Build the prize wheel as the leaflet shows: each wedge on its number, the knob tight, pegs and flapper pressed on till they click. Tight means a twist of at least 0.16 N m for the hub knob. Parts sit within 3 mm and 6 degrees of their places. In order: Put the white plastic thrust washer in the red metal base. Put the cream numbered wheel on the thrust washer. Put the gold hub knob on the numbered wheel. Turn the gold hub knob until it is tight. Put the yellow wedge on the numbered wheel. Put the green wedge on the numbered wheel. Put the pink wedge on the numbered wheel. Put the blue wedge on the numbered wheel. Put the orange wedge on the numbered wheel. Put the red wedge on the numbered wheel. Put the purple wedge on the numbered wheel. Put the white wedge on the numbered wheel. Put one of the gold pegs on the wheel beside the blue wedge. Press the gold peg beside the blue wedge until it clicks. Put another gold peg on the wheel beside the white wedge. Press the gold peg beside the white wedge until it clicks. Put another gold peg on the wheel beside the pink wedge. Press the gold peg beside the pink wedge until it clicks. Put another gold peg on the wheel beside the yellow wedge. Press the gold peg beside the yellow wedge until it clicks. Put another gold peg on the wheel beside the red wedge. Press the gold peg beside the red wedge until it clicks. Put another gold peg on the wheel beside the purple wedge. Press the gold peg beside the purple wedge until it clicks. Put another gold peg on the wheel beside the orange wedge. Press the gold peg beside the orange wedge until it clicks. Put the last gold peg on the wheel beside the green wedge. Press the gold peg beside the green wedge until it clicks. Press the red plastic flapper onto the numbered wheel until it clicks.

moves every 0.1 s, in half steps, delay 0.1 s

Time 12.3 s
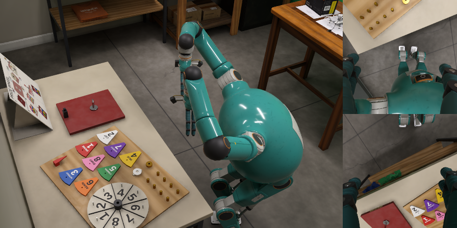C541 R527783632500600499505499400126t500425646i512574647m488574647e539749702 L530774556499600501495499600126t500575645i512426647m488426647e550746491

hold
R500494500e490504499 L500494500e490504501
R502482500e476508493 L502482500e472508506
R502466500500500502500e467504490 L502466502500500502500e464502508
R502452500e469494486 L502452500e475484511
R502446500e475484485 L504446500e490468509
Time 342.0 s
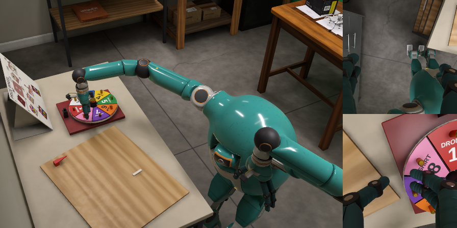C541 R405825620501600500478500598033t500474646i512524647m488524646e477765635 L578750449499600500438499578126t500575645i512426647m488426647e641728437

B492481533
R498502502 B490475543
B488471550
B487467556
B486465560
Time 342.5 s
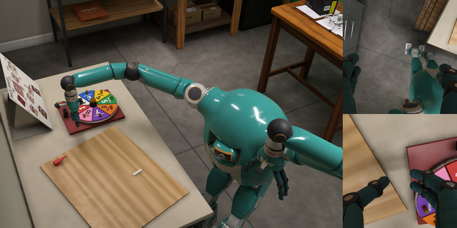C541 R394825604501600500464500593033t500474646i512524647m488524646e466765630 L589750460499600500428499569126t500575645i512426647m488426647e652728453

B485464563
B485464563
B486465561
B488467557
B489471550
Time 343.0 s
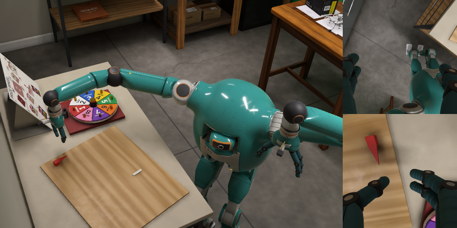C541 R381825573501600501442500581033t500474646i512524647m488524646e442765615 L606750483499600500413499549126t500575645i512426647m488426647e670728495

B490476542
B492482533
B494487523
B497493512
hold
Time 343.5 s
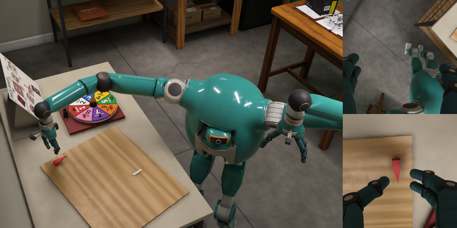C541 R377825559501600501433500575033t500474646i512524647m488524646e434765607 L611750494499600499408499539126t500575645i512426647m488426647e673728513

hold
hold
hold
hold
hold
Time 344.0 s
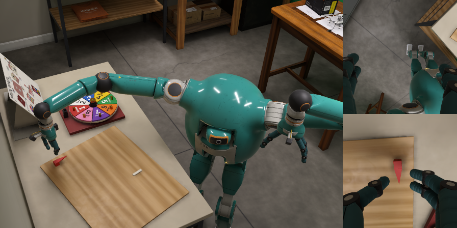C541 R378825559501600501433500575033t500474646i512524647m488524646e434765607 L611750493499600500408499539126t500575645i512426647m488426647e673728513

hold
hold
R500508498
R502520496
R504536494
R504544494
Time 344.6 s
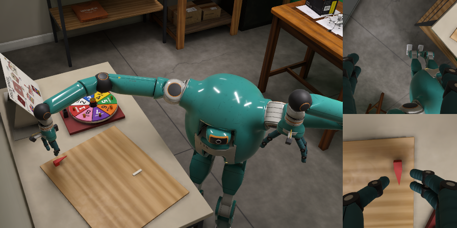C541 R378827558501600501433500575033t500474646i512524647m488524646e434765607 L611750493499600500408499539126t500575645i512426647m488426647e673728513

R502538496498500502500
R500526498
R500512500
hold
hold
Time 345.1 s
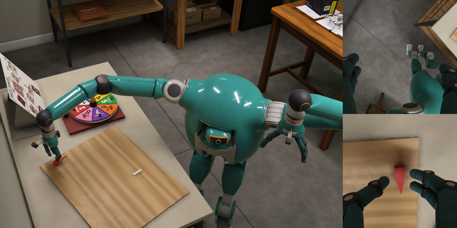C541 R378835557500600500434500575033t500474646i512524647m488524646e433768607 L611750493499600500408499539126t500575645i512426647m488426647e673728513

hold
R500508500
R500520500
R500538500
R498546500
R498540500500498500500
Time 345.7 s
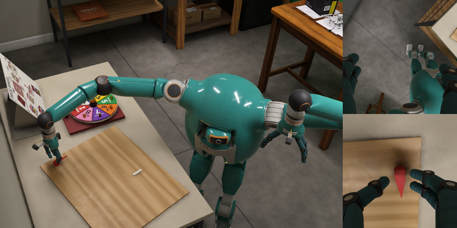C541 R378839557500600500434500575033t500474646i512524647m488524646e433770607 L611750493499600500408499539126t500575645i512426647m488426647e673728513

R500526500
R500514500
hold
hold
hold
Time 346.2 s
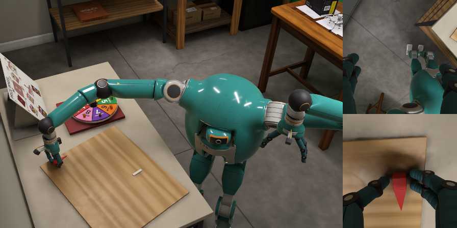C541 R378846557500600500433500574033t500474646i512524647m488524646e433773606 L611750493499600500408499539126t500575645i512426647m488426647e673728513

Rt500506500i500495500m500496500
hold
Rm500496500
Rt500506500i500495500m500496500
Rt500505500i500495500m500496500
Rt500506500i500495500m500496500
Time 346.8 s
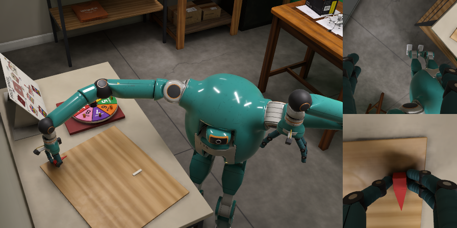C541 R378846557500600500433500574019t500482646i512518647m488519646e433773606 L611750493499600500408499539126t500575645i512426647m488426647e673728513

Rt500501500i500499500m500496500
Rt500506498i500496499m500497499
Rt500516493i500488495m500490496
Rt500525487i500481492m500483493
Rt500526486i500479491m500481492
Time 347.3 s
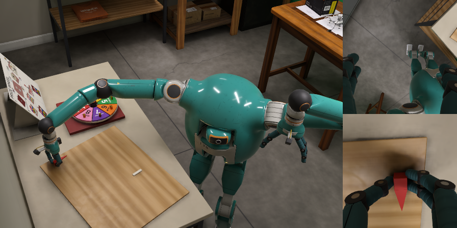C541 R378846557500600500433500574016t500484645i512517647m488517646e433773606 L611750493499600500408499539126t500575645i512426647m488426647e673728513

Ri500479491m500480492
Rt500519491i500483493m500484494
Rt500517493i500484494m500486495
hold
R500494500
R500482500
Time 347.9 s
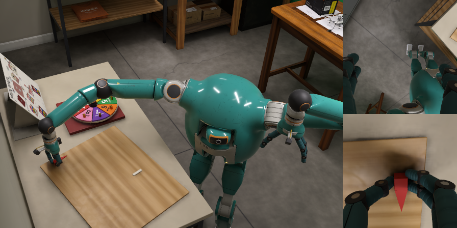C541 R378846557500600500433500574015t500485645i512517646m488517646e433773606 L611750493499600500408499539126t500575645i512426647m488426647e673728513

R500458504500502500500
R501434512
R498418532500504500500
R497414560500506500500
R497428588500508500500
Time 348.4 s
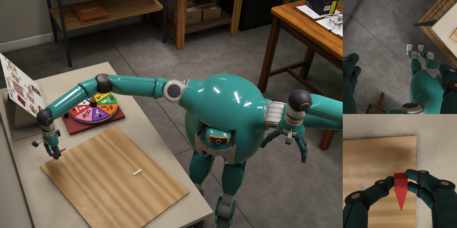C541 R378830562499600500435500576015t500485645i512517646m488517646e434763613 L611750493499600500408499539126t500575645i512426647m488426647e673728513

R498452608500508500500
R497474618500508500500
R495488620502510500500
R495496620502510500500
R497498622500508500500e528458538
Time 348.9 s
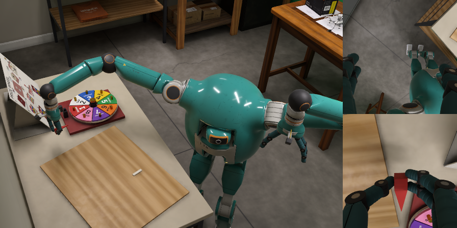C541 R377821589499600500441499580015t500485645i512517646m488517646e440750627 L611750493499600500408499539126t500575645i512426647m488426647e673728513

R497498624500508500500
R497500622500510500500
R496500614502510500500
R496500600502508500500
R496502576500506502500
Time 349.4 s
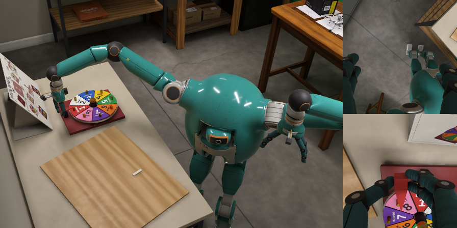C541 R376821624499600501448499586015t500485645i512517646m488517646e447741636 L611750493499600500408499539126t500575645i512426647m488426647e673728513

R499508548500504502500
R499508524502502500500
hold
hold
hold
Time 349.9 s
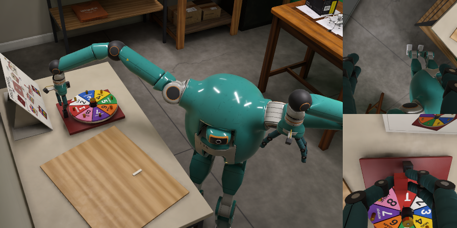C541 R375822633498600501451498587015t500485645i512517646m488517646e447741637 L611750493499600500408499539126t500575645i512426647m488426647e673728513

hold
R498504504
R497508510500500502500
R495510516
R493510518
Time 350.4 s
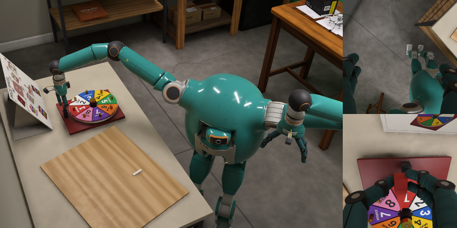C541 R374824635497600501451497587015t500485645i512517646m488517646e447742637 L611750493499600500408499539126t500575645i512426647m488426647e673728513

R493514514500500502500
R495516510
R498520506
R500522502
R500520500
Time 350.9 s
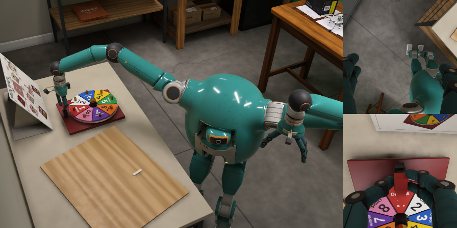C541 R373828638496600501451497587015t500485645i512517646m488517646e446744636 L611750493499600500408499539126t500575645i512426647m488426647e673728513

R498516500
Rt500518491i500483493m500485494
Rt500517493i500484494m500486495
hold
hold
hold
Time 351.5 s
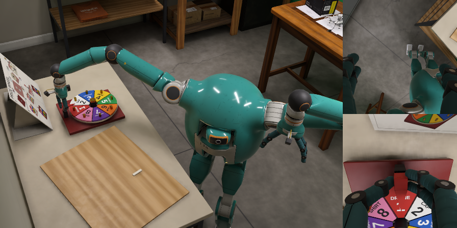C541 R373831638496600501451497587015t500485645i512517646m488517646e445745635 L611750493499600500408499539126t500575645i512426647m488426647e673728513

R500506500
R500512500
R500516500498500500500
R500518498
R500520498t500519491i500483493m500485494
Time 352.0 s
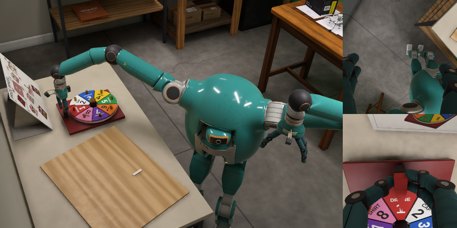C541 R373832638496600501451497587015t500485645i512516646m488517646e444746635 L611750493499600500408499539126t500575645i512426647m488426647e673728513

R500524498t500521490i500481492m500483493
R500524498t500523488i500480491m500482492
Rt500525487m500481493
Ri500480492
hold
Rt500519491i500484494m500486495
R500516500t500507498i500494499m500495499
R500510500t500499500i500501500m500501500
R500506498t500498500i500502500m500502500
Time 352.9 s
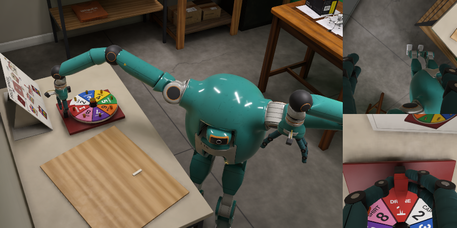C541 R373833638495600501451497587015t500485645i512517646m488517645e444747635 L611750493499600500408499539126t500575645i512426647m488426647e673728513

R500502498t500497500i500503500m500503500
Rt500496500i500504500m500504500
R502498500t500491500i500507500m500507500
Ri500505500m500506501
Rt500495501m500503501
